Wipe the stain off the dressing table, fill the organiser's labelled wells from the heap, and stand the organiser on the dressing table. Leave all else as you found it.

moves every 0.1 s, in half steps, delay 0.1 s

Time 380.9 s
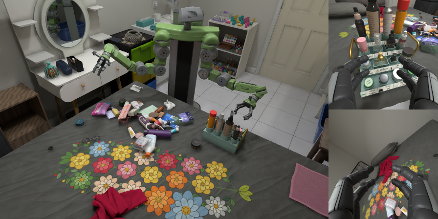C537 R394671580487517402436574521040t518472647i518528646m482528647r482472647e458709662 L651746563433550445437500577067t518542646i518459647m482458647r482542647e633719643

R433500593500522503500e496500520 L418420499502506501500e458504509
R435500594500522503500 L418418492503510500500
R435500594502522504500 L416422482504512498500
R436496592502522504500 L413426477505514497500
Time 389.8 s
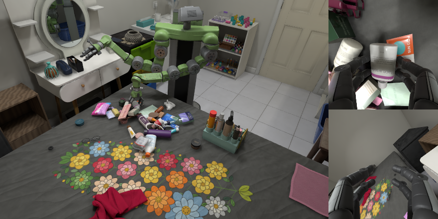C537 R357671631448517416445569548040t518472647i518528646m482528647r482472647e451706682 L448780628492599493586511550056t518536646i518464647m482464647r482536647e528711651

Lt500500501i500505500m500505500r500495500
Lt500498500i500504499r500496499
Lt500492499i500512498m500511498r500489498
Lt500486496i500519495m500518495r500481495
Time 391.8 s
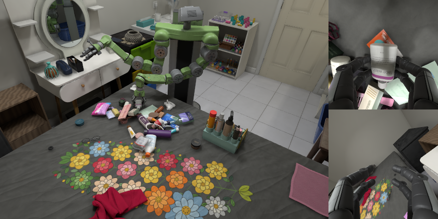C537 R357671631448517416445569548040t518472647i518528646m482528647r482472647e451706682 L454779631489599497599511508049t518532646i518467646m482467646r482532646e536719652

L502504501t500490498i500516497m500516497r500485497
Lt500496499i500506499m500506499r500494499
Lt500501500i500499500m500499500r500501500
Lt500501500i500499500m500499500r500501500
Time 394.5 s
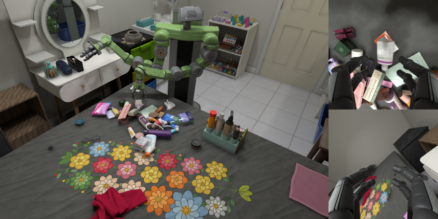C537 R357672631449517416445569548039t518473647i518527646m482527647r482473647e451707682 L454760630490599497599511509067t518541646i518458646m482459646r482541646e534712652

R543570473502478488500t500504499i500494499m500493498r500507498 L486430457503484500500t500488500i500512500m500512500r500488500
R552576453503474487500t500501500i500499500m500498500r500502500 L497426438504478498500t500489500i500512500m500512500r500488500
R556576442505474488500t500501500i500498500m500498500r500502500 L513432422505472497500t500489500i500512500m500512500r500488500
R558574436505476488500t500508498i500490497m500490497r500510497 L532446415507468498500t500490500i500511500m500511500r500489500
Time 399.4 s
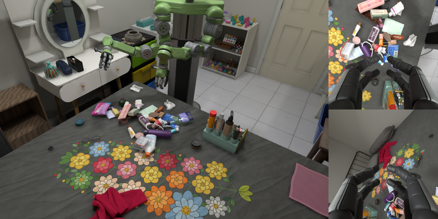C537 R402671594504533406444579526016t518484647i518516647m482516647r482484647e470675672 L503690568494599511551493586016t518516647i518484646m482484646r482516646e556645618

R503458503e498460499 L503458503e498460499
R502460501e498460499 L502460501e498460499
R502458501e498460499 L502460501e498460499
R502458501e498460499 L502458501e498460499
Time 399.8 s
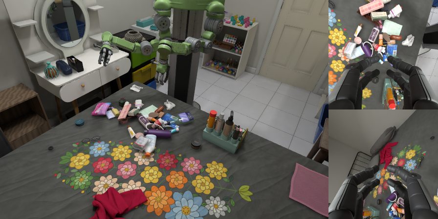C537 R402662594504533406444579526016t518484647i518516647m482516647r482484647e470665672 L503681568494599511551493586016t518516647i518484646m482484646r482516646e556634618

R503458503e498460499 L503458503e498460499
R503458503e498460499 L503458503e498460499
R503458503e498462499 L503460503e498462499
R502462501e498462499 L502462501e498464499
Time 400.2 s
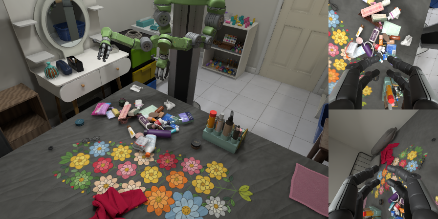C537 R402655594504533406444579525016t518484647i518516647m482516647r482484647e470659672 L503674568494599511551493586016t518516647i518484646m482484646r482516646e556628618

R502466501e498464499 L502466501e498466499
R503472500e500466500 L503472503e500470500
R503480503e500476500 L503480503e499478502
R503490503e498488499 Le498490499
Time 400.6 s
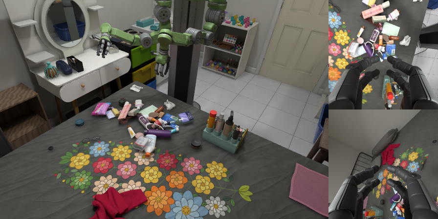C537 R402648594504533406444579526016t518484647i518516647m482516647r482484647e470651672 L503667568494599511551493586016t518516647i518484646m482484646r482516646e556621619

hold
hold
hold
hold
hold
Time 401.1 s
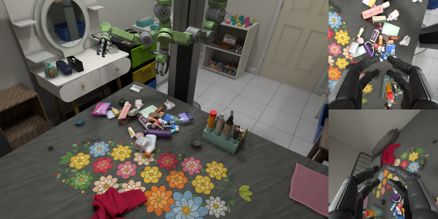C537 R402647594504533406444579526016t518484647i518516647m482516647r482484647e471650672 L503666568494599511551493586016t518516647i518484646m482484646r482516646e556620619

R503496503 B500503497
B500511491
B501522482
L509496502 B502533474
B502542467
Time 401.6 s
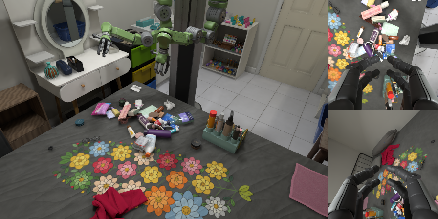C537 R403648597502533406445579527016t518484647i518516647m482516647r482484647e475650674 L503666569495599511553493585016t518516647i518484646m482484646r482516646e558620618

B503551460
B503558454
B504563448
B505566446
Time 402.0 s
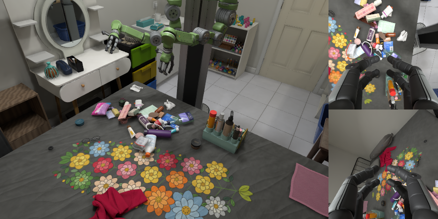C537 R414647611491533406448579533016t518484647i518516647m482516647r482484647e493650678 L510666571496599512562493578016t518516647i518484646m482484646r482516646e570620614

B506570443
B505570443
B505570444
B505567446
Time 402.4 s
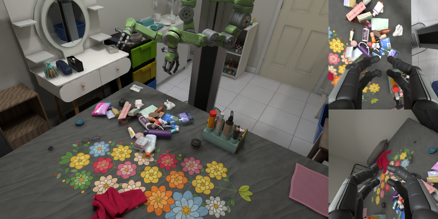C537 R430647628476533409454579541016t518484647i518516647m482516647r482484647e519650682 L519666573498599512574493567016t518516647i518484646m482484646r482516646e584620606

B504563449
B504557453
B503550459
B502541467
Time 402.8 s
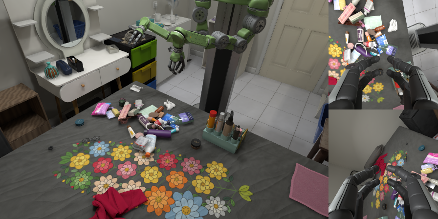C537 R448647641463533413461579547016t518484647i518516647m482516647r482484647e543650682 L527666574499599513583493555016t518516647i518484646m482484646r482516646e597620596

B501533474
B501522482
B501511491
hold
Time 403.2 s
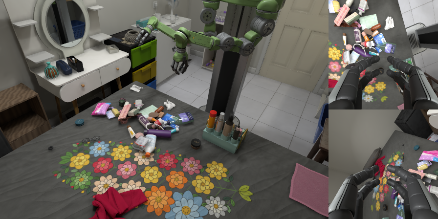C537 R458646647456533417465579550016t518484647i518516647m482516647r482484647e556650680 L532666574500599513587493549016t518516647i518484646m482484646r482516646e603620591

hold
hold
hold
R510494498500500500500
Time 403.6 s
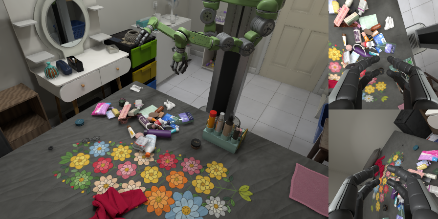C537 R457647648456533417465579550016t518484647i518516647m482516647r482484647e557650680 L531666574501599512587493548016t518516647i518484646m482484646r482516646e603620590

R508494496
hold
hold
R500500503
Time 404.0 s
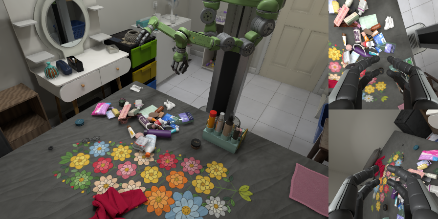C537 R459646647456533417465579550016t518484647i518516647m482516647r482484647e557650680 L532666574501599513587493548016t518516647i518484646m482484646r482516646e603620590

hold
R505500497 L501500498500498500500
R513508485500496500500 L491508492501492498500
R523520470500492497500 L485518480504482498500
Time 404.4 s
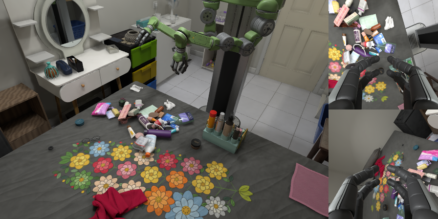C537 R458647647456533417465579550016t518484647i518516647m482516647r482484647e557650680 L531666574501599513587493549016t518516647i518484646m482484646r482516646e603620590

R534536453499486494500 L500532450505470497500
R544548438499482492500 L522540424507462495500
R552554429501480490500 L547538412508462496500
R557554428501480490500 L564534410507464498500
